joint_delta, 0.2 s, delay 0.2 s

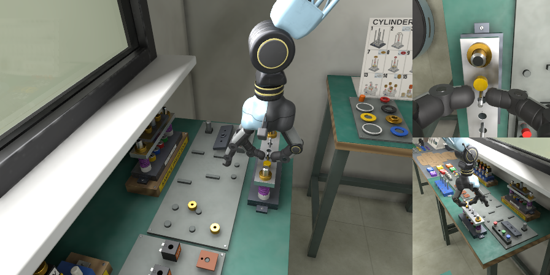R joints 16 47 21 102 -26 38 16, 717 -3 104, -4 0 -100, 100 7 -4, 12, tips 0 -20 158, 30 95 176, 0 15 160, -30 100 175. Torso joints 568. Camera 611 511 561, 37 -71 -60, -90 -42 -7

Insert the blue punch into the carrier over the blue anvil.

R568497522456494549377509t500496500i500527483m500506500r500522484
